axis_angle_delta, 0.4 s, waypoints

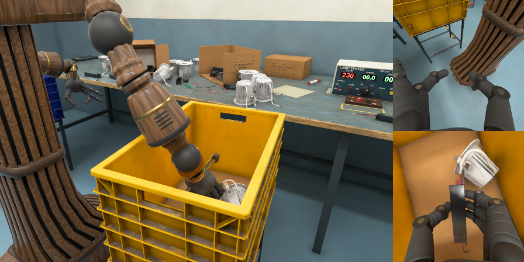R 96 -634 626, 51 -1 -86, -12 -99 -7, 20, tips 0 -19 144, 23 18 146, 0 18 146, -23 18 146. L 271 179 755, -39 -70 -59, -86 50 -3, 40, tips 0 30 145, 23 -102 130, 0 -28 147, -23 -99 132. Camera -514 -956 1172, 78 47 -42, 51 -86 0

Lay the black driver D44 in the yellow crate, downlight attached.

right position: -1.8 -2.4 1.0; rotation: -0.14 0.37 0.92 27.8; gripper: 0.5; thumb: 0.0 2.8 -1.4; index: 0.0 -1.8 -0.7; middle: 0.0 -1.8 -0.6; ring: 0.0 -1.8 -0.7
left position: 0.0 0.0 0.0; gripper: 4.0; thumb: 0.0 0.0 0.0; index: 0.0 0.0 0.0; middle: 0.0 0.0 0.0; ring: 0.0 -0.4 -0.4
